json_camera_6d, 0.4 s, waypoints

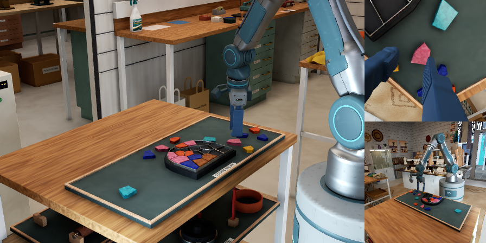R 173 17 1537, 0 88 47, -1 -47 88, 43. Base. Camera 1516, -1 -93 -35
{"arm": {"position": [0.173, 0.017, 1.537], "rotation": [-1.000, 0.009, -0.011, -0.014, -0.467, 0.884], "gripper": 0.043}, "base": [0.000, 0.000, 0.000]}

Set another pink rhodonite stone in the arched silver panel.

{"arm": {"position": [0.187, 0.025, 1.560], "rotation": [-0.995, -0.022, 0.099, 0.098, -0.464, 0.880], "gripper": 0.043}, "base": [0.000, 0.000, 0.000]}
